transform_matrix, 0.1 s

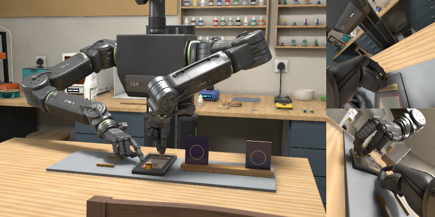R 485 79 5, 26 37 -89, 52 73 45, 0, tips 28 65 79, 24 92 102, 4 34 54, -8 32 50, -19 31 46. L 420 153 39, 0 0 -100, 88 47 0, 11, tips 13 -27 104, 20 -50 105, 4 -51 105, -8 -35 47, -18 -35 43. Base. Camera 1484 535 354, -93 -33 -17, -34 94 0
right matrix: -0.817 0.516 0.257 0.485 0.576 0.727 0.374 0.079 0.006 0.453 -0.891 0.005; gripper: 0.000; thumb: 0.028 0.065 0.079; index: 0.024 0.092 0.102; middle: 0.004 0.034 0.054; ring: -0.008 0.032 0.050; little: -0.019 0.031 0.046
left matrix: -0.471 0.882 0.004 0.420 0.882 0.471 -0.001 0.153 -0.003 0.003 -1.000 0.039; gripper: 0.011; thumb: 0.013 -0.027 0.104; index: 0.020 -0.050 0.105; middle: 0.004 -0.051 0.105; ring: -0.008 -0.035 0.047; little: -0.018 -0.035 0.043
base: 0.000 0.000 0.000

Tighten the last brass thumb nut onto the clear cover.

right matrix: -0.815 0.524 0.248 0.485 0.580 0.733 0.355 0.078 0.004 0.433 -0.901 -0.001; thumb: 0.027 0.066 0.079; index: 0.021 0.074 0.107; ring: -0.008 0.031 0.050
left matrix: -0.420 0.907 0.003 0.420 0.907 0.420 0.005 0.153 0.003 0.004 -1.000 0.041; gripper: 0.012; thumb: 0.014 -0.028 0.104; index: 0.019 -0.053 0.105; middle: 0.004 -0.053 0.105; ring: -0.008 -0.035 0.048; little: -0.018 -0.034 0.043
